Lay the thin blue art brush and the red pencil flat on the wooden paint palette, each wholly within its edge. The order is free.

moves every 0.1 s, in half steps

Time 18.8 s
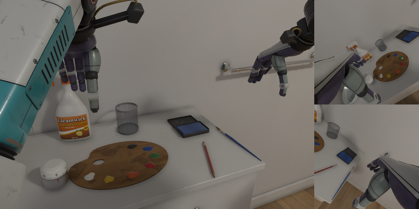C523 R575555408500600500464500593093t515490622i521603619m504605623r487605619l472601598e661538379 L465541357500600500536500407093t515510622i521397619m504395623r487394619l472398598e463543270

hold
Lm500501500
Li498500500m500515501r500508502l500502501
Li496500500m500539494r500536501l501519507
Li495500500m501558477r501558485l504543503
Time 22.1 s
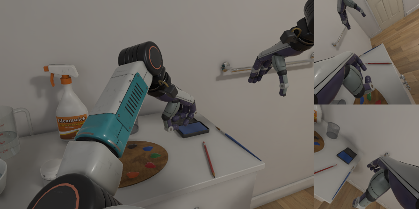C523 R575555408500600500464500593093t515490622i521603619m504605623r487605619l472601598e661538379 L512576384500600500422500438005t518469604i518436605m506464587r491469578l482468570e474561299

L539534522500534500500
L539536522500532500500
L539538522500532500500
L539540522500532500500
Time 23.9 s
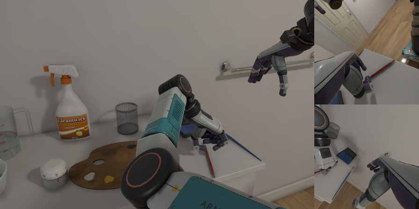C523 R575555408500600500464500593093t515490622i521603619m504605623r487605619l472601598e661538379 L536604398500600499400500501005t517470604i518436605m507464587r492469578l481468571e498570325

L501508498502500501500
L503526499
L500534500
L500528500500502500500
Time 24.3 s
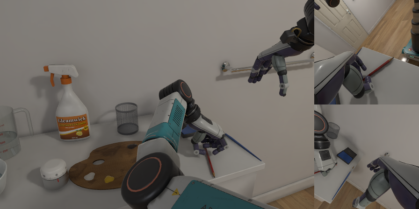C523 R575555408500600500464500593093t515490622i521603619m504605623r487605619l472601598e661538379 L536609398500600500400500501005t517470604i518436605m507464587r492469578l481468571e498572324

L501520498
L503514499e497500497
L500508500
L498506499
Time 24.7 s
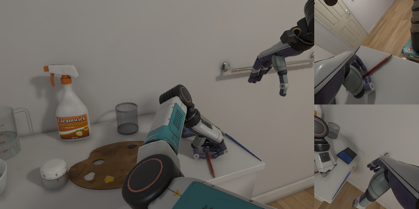C523 R576555408500600500464500593093t515490622i521603619m504605623r487605619l472601598e661538379 L537611398500600500400500502005t517469604i518436604m507464587r492469578l481468571e498572324

Li499498501
Lt500498500i500501501
Lt500495500i500504500
hold
Lt500496500
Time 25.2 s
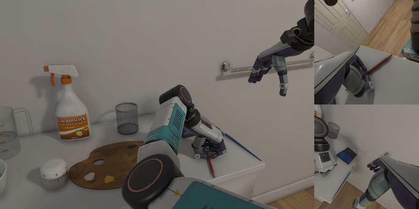C523 R576555408500600500464500593093t515490622i521603619m504605623r487605619l472601598e661538379 L536612398500600500400500502000t517466604i519440603m507464587r492469578l481468571e498572324

Li500504500
Lt500498500
Lt500498500i500504500
Lt500497501i500504500
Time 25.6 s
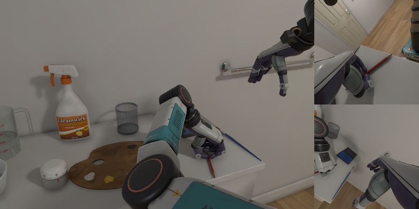C523 R575555408500600500464500593093t515490622i521603619m504605623r487605619l472601598e661538379 L536612398500600500400500502000t517463603i519444603m507464587r492469578l481468571e498572324

Lt500497501i500504500
Lt500499500i500500501
Lt500499499i500501499m500500498r500500498l501500499
Lt501498498i501503498m500502496r500501496l502501496
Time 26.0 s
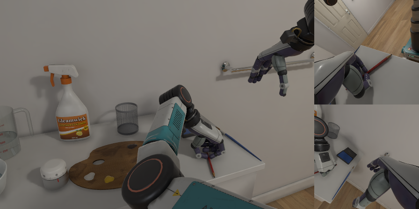C523 R575555408500600500464500593093t515490622i521603619m504605623r487605619l472601598e661538379 L536612398500600500400500502000t517462603i519445603m507464587r492469578l482468571e498572324

L500502500m500502496
L501494498t501497499i501504498m500502496r500501496l502501496
L501486498t500497499m500502496r500501496l502501496
L500480500t500496499m500502496r500501496l501501496
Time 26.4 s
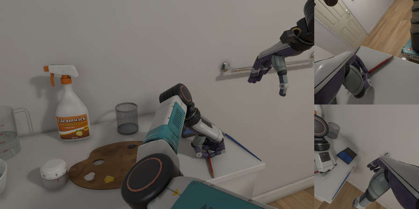C523 R575555408500600500464500593093t515490622i521603619m504605623r487605619l472601598e661538379 L536610398500600500400500502000t518461603i520446602m507466581r492470573l483470565e498572324

L500480500m500501496r500501496l501500497
L500476500m500501496r500501496l501500498
L499472497t500496498i500503498m500501496r500501496l501500498
L501468498
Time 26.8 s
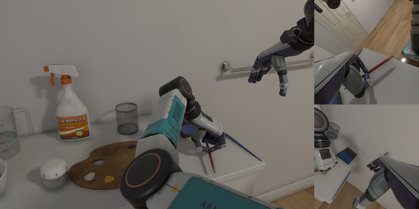C523 R575555408500600500464500593093t515490622i521603619m504605623r487605619l472601598e661538379 L536605398500600500400500502000t518461604i520446602m507468576r492471570l484470561e498570324

L500468500m500500497r500500496l500499499
L500480500
L501494498
Lm500500498r500500497l500500499
hold
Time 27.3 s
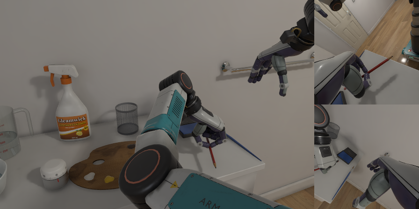C523 R575555408500600500464500593093t515490622i521603619m504605623r487605619l472601598e661538379 L536601398500600500400500502000t518461604i520446602m507468573r492471567l483469559e497568325

L498498499500498500500
L494494500500490500500
L487492500500484500500
L477490500500480500500
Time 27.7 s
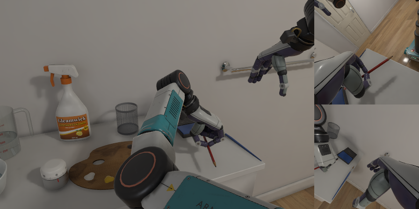C523 R575555408500600500464500593093t515490622i521603619m504605623r487605619l472601598e661538379 L534600398500600500400500494000t518461604i520446602m507468573r492471566l483470558e496568323

L470490502500478500500
L462492499500476500500
L458492500500474500500
L455492501500472500500
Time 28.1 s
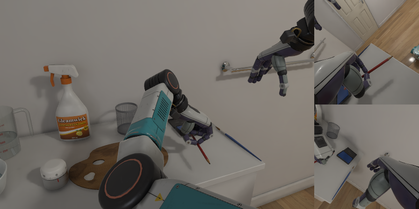C523 R575555408500600500464500593093t515490622i521603619m504605623r487605619l472601598e661538379 L526598398500600500403500475000t518461604i520446602m507468573r492471566l483470558e491568319

L457494502502470501500
L458496500502468501500
L456496499500466500500
L455496501500466500500
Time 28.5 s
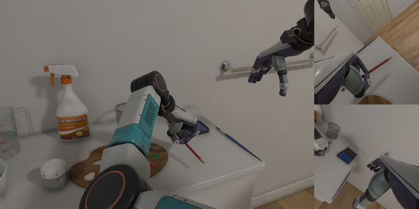C523 R575555408500600500464500593093t515490622i521603619m504605623r487605619l472601598e661538379 L516598399499600500413500452000t518461604i520446602m507468573r492471566l483470558e485569313

L455496501500466500500e476494471
L455498501500464500500e476494471
L455498501500464500500
L455500501500464500500
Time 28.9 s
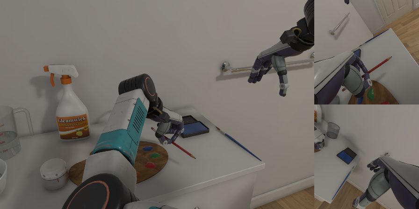C523 R575555408500600500464500593093t515490622i521603619m504605623r487605619l472601598e661538379 L506598399500600500429500430000t518461604i520446602m507468573r492471566l483470558e481568307

L457498502502462501500
L456500499502462501500
L456502499500464500500
L457502502500464500500
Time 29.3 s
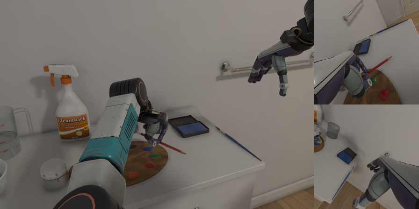C523 R575555408500600500464500593093t515490622i521603619m504605623r487605619l472601598e661538379 L496598400500600500452500412000t518461604i520446602m507468573r492471566l483470558e477568301

L455502501500464500500
L456502499500466500500
L455502501502466501500
L457504502502468501500
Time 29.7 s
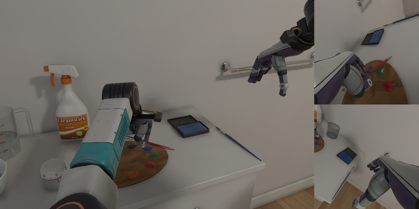C523 R575555408500600500464500593093t515490622i521603619m504605623r487605619l472601598e661538379 L486599400500600500476500403000t518461604i520446602m507468573r492471566l483470558e475568298

L458506500500470500500
L456508499500470500500
L457508502500472500500t501495497i501503499r499499498
L460508501499474502500e496492499
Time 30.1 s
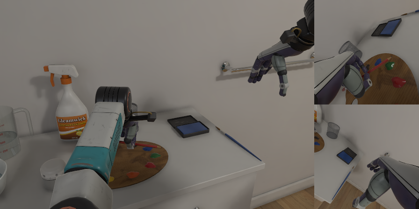C523 R575555408500600500464500593093t515490622i521603619m504605623r487605619l472601598e661538379 L476601400500600500498500400000t518461604i520446603m507468573r492471566l483469558e474568296

L463510502499476502500
L470510500500480500500
L478510501500482500500
L485506501502488501500
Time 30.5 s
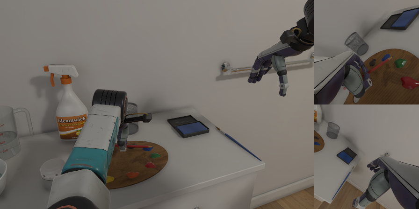C523 R575555408500600500464500593093t515490622i521603619m504605623r487605619l472601598e661538379 L470603401500600500513500401000t518461604i520446603m507468573r492471566l483469558e474567296

L494504500
L496500499499498502500
hold
L503498499500500500500
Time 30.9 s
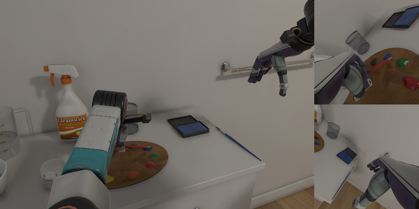C523 R575555408500600500464500593093t515490622i521603619m504605623r487605619l472601598e661538379 L469603401499600500515500401000t518461604i520446603m507468573r492471566l483469558e474568296

hold
L500502500
L497516501500504500500
L497530501501508498500
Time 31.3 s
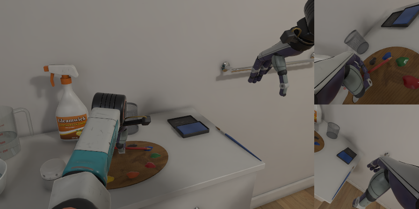C523 R576555408500600500464500593093t515490622i521603619m504605623r487605619l472601598e661538379 L469605401500600500514500401000t518461604i520446603m507468573r492471566l483469558e474568296

L500528500
L500520500500502500500
L501514498
L501510498
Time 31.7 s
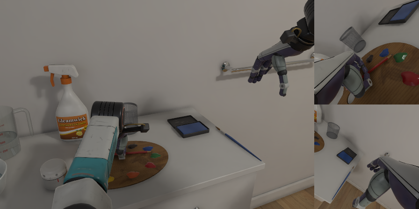C523 R575555408500600500464500593093t515490622i521603619m504605623r487605619l472601598e661538379 L469610401500600500511500401000t518461604i520446603m507468573r492471566l483469558e475570296

hold
Lt500497498i500502499r500500499
Lt500499500i500501500
Lt500501500i500499500r499500500l499500500
Lr499500500l499500500
Lt500501500r500500499l501500500
Lt500502501i500498501r501500500l501500500
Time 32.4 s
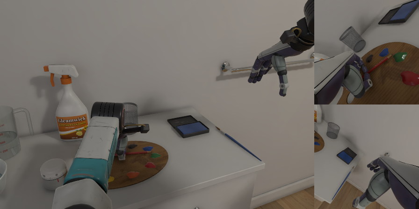C523 R575555408500600500464500593093t515490622i521603619m504605623r487605619l472601598e661538379 L469610401500600500511500401000t518462604i520445603m507468573r491471566l482470558e475571296

Lt500504501i499496502
Lt500509500i499490502m500499505r500500503l500500502
L500500500t500507500i498490502m500498509r500501506l500499508
Li498492501r500501506l500499507
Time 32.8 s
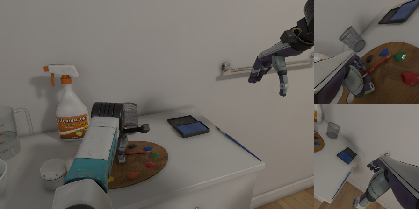C523 R575555408500600500464500593093t515490622i521603619m504605623r487605619l472601598e661538379 L469610401500600500511500401003t518470604i519437604m507467579r492471570l482469562e475571296

Lt499500500i498495501m499497508r500500506l500499504
Lt500498500m499498506l501500505
Lm500499503r499497505l500499506
Li499498501m500499503
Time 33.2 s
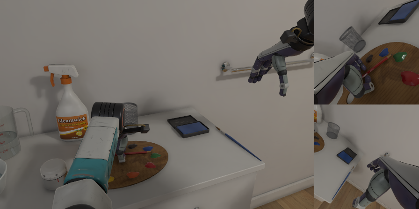C523 R575555408500600500464500593093t515490622i521603619m504605623r487605619l472601598e661538379 L469610401500600500511500401004t518468604i518435604m506465585r492470576l482469568e475571296

Lr499499502l500499502
Li499499502r500500501l500499502
hold
L500498500t500502500i499498502
L500486500
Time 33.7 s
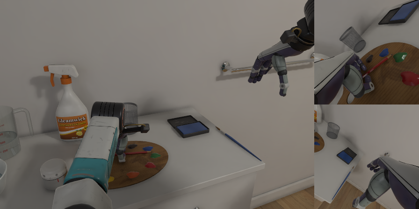C523 R575555408500600500464500593093t515490622i521603619m504605623r487605619l472601598e661538379 L469610401500600500511500401005t518469604i518434606m506464586r491469578l482468570e475571296

L504474499500502500500
L518466502500508500500i500501499
L538468507500516500500
L561474513500522500500
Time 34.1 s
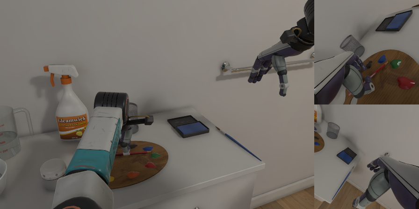C523 R575555408500600500464500593093t515490622i521603619m504605623r487605619l472601598e661538379 L474604402500600500505500400006t518470604i518434605m506464587r491469578l482468570e475569297

L577480516500524500500
L583484517500526500500
L584488515500530500500e513496528
L583492517500532500500e517496531
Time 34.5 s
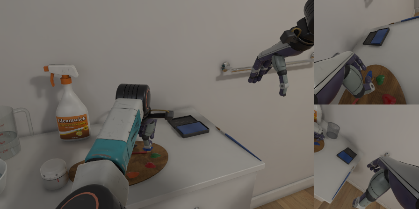C523 R575555408500600500464500593093t515490622i521603619m504605623r487605619l472601598e661538379 L491601405500600500484500401006t518470604i518434605m506464587r491469578l482468570e478569302

L583492517500534500500e520500533
L585494517500534500500e525502536
L585496517500536500500e527502537
L583498517500536500500
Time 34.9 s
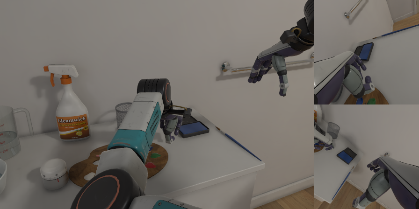C523 R575555408500600500464500593093t515490622i521603619m504605623r487605619l472601598e661538379 L512600409499600500456500410006t518470604i518434605m506464587r491469578l482468570e483569310

L583498517501536498500
L585498517501536498500
L585500517500536500500
L585500517500534500500
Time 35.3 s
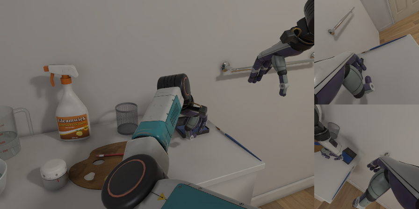C523 R575555408500600500464500593093t515490622i521603619m504605623r487605619l472601598e661538379 L531600413500600500433500426006t518470604i518434605m506464587r491469578l482468570e492569319

L583500517500534500500
L584502515500532500500
L584504515500530500500
L583506517500528500500
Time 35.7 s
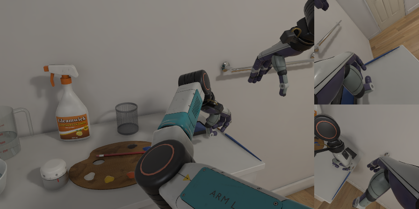C523 R575555408500600500464500593093t515490622i521603619m504605623r487605619l472601598e661538379 L549601417500600500417500444006t518470604i518434605m506464587r491469578l482468570e503568329

L579508517500526500500
L566510512500524500500
L548510508500518500500
L526508505502510501500
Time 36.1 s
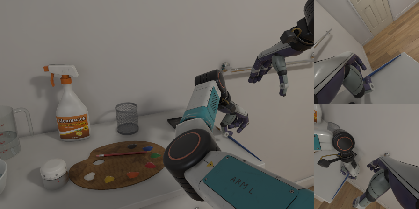C523 R576555408500600500464500593093t515490622i521603619m504605623r487605619l472601598e661538379 L561603419500600499410500457006t518470604i518434605m506464587r491469578l482468570e515567336

L512506502502506501500
L504504499
hold
hold
hold
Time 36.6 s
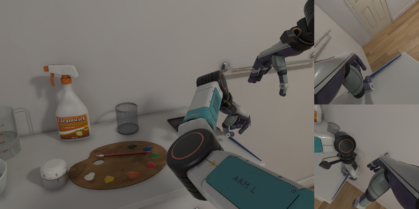C523 R575555408500600500464500593093t515490622i521603619m504605623r487605619l472601598e661538379 L563604420499600500408500460006t518470604i518434605m506464587r491469578l482468570e517567336

hold
L500516500e497502497
L500532500499498497500
L498532499
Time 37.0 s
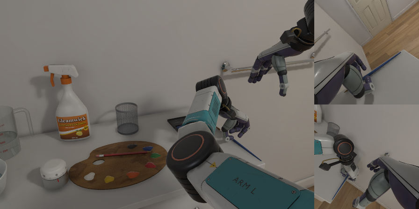C523 R575555408500600500464500593093t515490622i521603619m504605623r487605619l472601598e661538379 L563609420501600499409500459006t518470604i518434605m506464587r491469578l482468570e517568336

L501524498
L501516498
L501514498
L500508500
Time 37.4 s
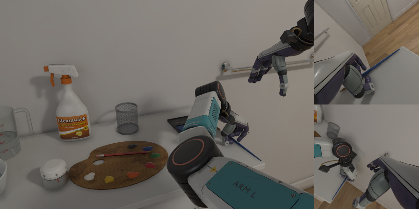C523 R575555408500600500464500593093t515490622i521603619m504605623r487605619l472601598e661538379 L563612419501600500409500459006t518470603i518434605m506464587r491469578l482468570e517570336

hold
Lt500500501
Lt499499501i500502500
Lt500495501i501505499
hold
Li501505499
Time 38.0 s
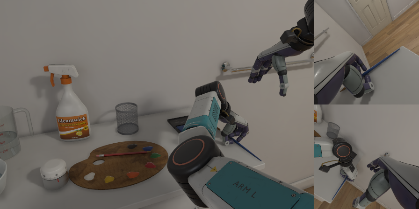C523 R575555408500600500464500593093t515490622i521603619m504605623r487605619l472601598e661538379 L563612420500600500409500459001t518467603i518437605m506464587r491469578l482468570e517570336

Li500501500
hold
Lt500498501
Lt500498501
Lt500497500
hold
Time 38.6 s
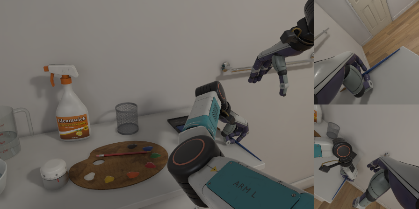C523 R575555408500600500464500593093t515490622i521603619m504605623r487605619l472601598e661538379 L563612420501600500409500459000t517463604i518438605m506464587r491469578l482468570e517570336

Lt500497500
hold
hold
Lt500499501
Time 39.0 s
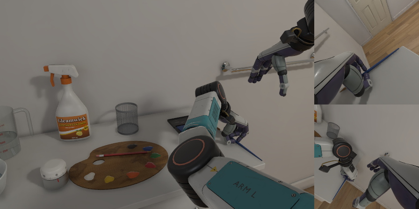C523 R575555408500600500464500593093t515490622i521603619m504605623r487605619l472601598e661538379 L563612420501600500409500459000t517461603i518438605m506464587r491469578l482468570e517571336

Lt500499501
Lt500499501
hold
Lt500499501
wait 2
Lt500502500i500501499
Lt500501499i500504498m500500499r500500498l501500499
L501502498t501500498i501505497m500502496r500501496l501501496
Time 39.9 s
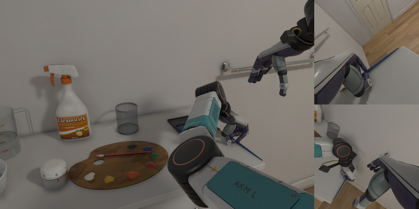C523 R576555408500600500464500593093t515490622i521603619m504605623r487605619l472601598e661538379 L563612420501600500409500459000t517460603i518438604m506464586r492469578l482468570e517571336

L499494497l502501496
L498486499i501504498m500502496r500501496l502501496
L498480499t500499500m500502496r500501496l501501496
L501480498t500498500m500502496r500501496l501501496
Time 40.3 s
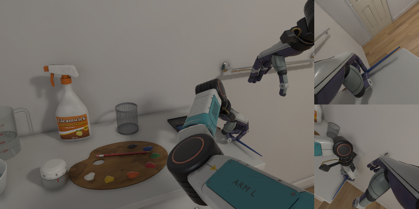C523 R575555408500600500464500593093t515490622i521603619m504605623r487605619l472601598e661538379 L563610420501600499409500459000t518460602i519441603m506466582r492470574l483469565e517570336

L500476500m500501496r500501496l501501496
L500472500t500497499m500501496r500501496l501500497
L501466498m500501496r500501496
L501466498m500501496r500501496l500499498
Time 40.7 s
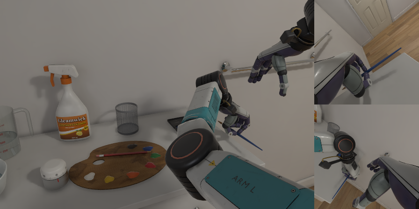C523 R575555408500600500464500593093t515490622i521603619m504605623r487605619l472601598e661538379 L563603419501600500409500459000t518460603i519441603m506468576r492472569l484470560e516567336

L500478500
Li500502500m500500498r500500497
Lm500499498
Lt500497498
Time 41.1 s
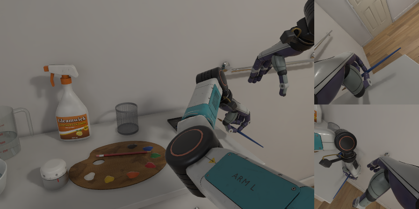C523 R575555408500600500464500593093t515490622i521603619m504605623r487605619l472601598e661538379 L563601420501600499409500459000t518460603i519441604m507468574r492472567l483469559e516566337

L497498497r500499498
L487496495502494501500
L474492491500486500500t501497499
L457488485500480500500r500499498
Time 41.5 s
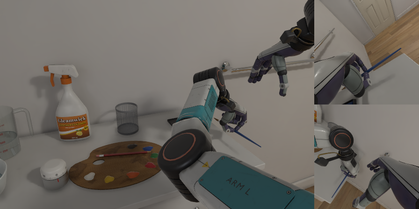C523 R575555408500600500464500593093t515490622i521603619m504605623r487605619l472601598e661538379 L559600418500600500412500453000t518459602i519441604m507467573r492471567l483469559e513567335

L443488480500476500500
L431490478500474500500i500503498e437504461
L422492475500472500500e435500456
L418492473500470500500
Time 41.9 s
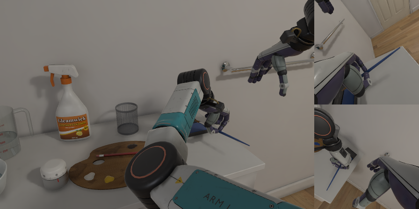C523 R575555408500600500464500593093t515490622i521603619m504605623r487605619l472601598e661538379 L543598413500600500424500435000t518459603i519441604m507467573r492470566l483469559e500568326

L419494472500468500500
L420496474498468499500
L418498473498466499500
L418498473500464500500
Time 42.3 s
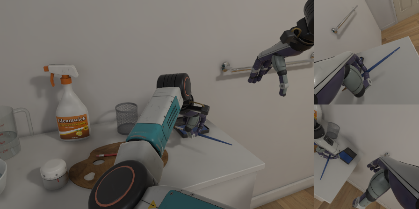C523 R575555408500600500464500593093t515490622i521603619m504605623r487605619l472601598e661538379 L525598408500600500443500418000t518459603i519441604m507467573r492470566l483469559e488569315

L418498473500464500500
L418500473499466502500
L418500473499466502500
L420502474500464500500e468492453
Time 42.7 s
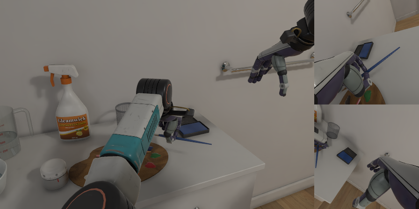C523 R575555408500600500464500593093t515490622i521603619m504605623r487605619l472601598e661538379 L507598402500600500467500406000t518459603i519441604m507467573r492470566l483469559e480569304

L418502473500464500500
L418504473499466502500
L420506474499468502500
L420506474500470500500
